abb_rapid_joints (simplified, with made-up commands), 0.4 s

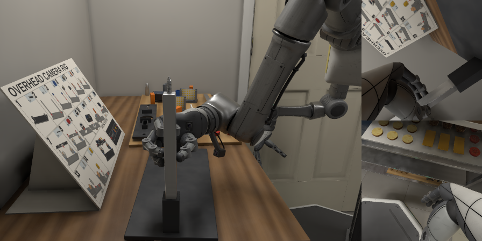R joints 2 14 -33 97 -155 86 -162, 300 -20 556, -62 1 -78, 73 36 -58, 104, tips 9 -10 133, 25 112 135, 7 113 135, -11 113 131. L joints 23 108 -90 110 0 -91 68, 268 850 954, -50 86 0, -86 -50 0, 15, tips 16 -33 134, 26 -64 136, 8 -64 135, -11 -46 60. Torso joints 671. Base. Camera 7 1220 1177, 51 -79 -33, -84 -54 0
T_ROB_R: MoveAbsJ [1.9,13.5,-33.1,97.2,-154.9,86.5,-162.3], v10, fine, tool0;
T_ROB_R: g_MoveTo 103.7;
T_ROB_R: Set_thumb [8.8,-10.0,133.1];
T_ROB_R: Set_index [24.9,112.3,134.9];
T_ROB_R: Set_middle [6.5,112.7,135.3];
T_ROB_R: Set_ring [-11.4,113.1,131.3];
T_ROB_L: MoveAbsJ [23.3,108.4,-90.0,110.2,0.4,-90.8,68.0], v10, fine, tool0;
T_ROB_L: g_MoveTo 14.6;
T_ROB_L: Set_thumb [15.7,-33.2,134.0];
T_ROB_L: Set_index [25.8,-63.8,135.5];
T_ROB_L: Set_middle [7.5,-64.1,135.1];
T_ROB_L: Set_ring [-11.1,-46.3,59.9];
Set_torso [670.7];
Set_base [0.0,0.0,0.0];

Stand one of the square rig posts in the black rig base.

T_ROB_R: Set_thumb [8.8,-9.9,133.1];
T_ROB_R: Set_index [24.9,112.2,134.9];
T_ROB_R: Set_ring [-11.4,113.0,131.4];
T_ROB_L: MoveAbsJ [22.3,105.3,-90.4,108.1,0.1,-91.6,69.8], v80, fine, tool0;
T_ROB_L: g_MoveTo 0.1;
T_ROB_L: Set_thumb [17.7,-54.2,127.0];
T_ROB_L: Set_index [23.6,-53.0,131.5];
T_ROB_L: Set_middle [5.7,-54.7,131.1];
T_ROB_L: Set_ring [-11.1,-46.1,60.2];
